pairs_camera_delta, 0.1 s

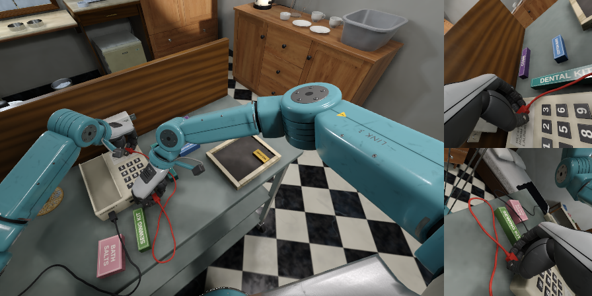R -190 139 564, -8 55 83, -76 51 -41, 10, tips 16 34 124, 24 59 126, 7 59 126. L -300 4 639, -14 61 78, -23 74 -63, 11, tips 15 -33 124, 23 -59 125, 6 -58 125. Base. Camera 554, 0 -64 -76

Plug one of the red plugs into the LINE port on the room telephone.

R: position x=-1 y=+1 z=+3 rotation rx=+0.2 ry=+0.0 rz=+0.1 grip=-10 thumb thumb_x=+1 thumb_y=+20 thumb_z=-8 index index_x=-2 index_y=-11 index_z=-4 middle middle_x=-1 middle_y=-10 middle_z=-5 | L: position x=+0 y=+7 z=+5 rotation rx=-0.8 ry=+0.1 rz=+0.0 grip=-11 thumb thumb_x=+0 thumb_y=-18 thumb_z=-6 index index_x=+0 index_y=+8 index_z=-2 middle middle_x=+0 middle_y=+8 middle_z=-3
